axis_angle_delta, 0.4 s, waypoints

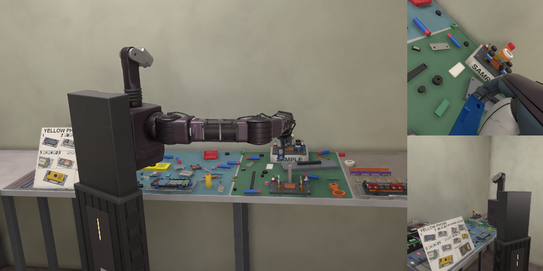R 541 -333 122, 1 0 -100, 87 50 1, 67, tips 13 0 105, 20 80 106, 5 80 105, -8 35 47, -19 35 42. Base. Camera -914 -1178 669, 73 64 -26, 65 -76 -5

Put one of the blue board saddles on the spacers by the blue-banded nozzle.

position: -4.0 -9.9 -1.2; rotation: 0.06 0.30 0.95 3.6; gripper: 5.3; thumb: 0.1 2.2 0.0; index: -0.1 -1.1 0.1; middle: 0.0 -1.2 -0.1; ring: 0.0 0.0 0.0; little: 0.1 -0.1 0.1
base: 0.0 0.0 0.0
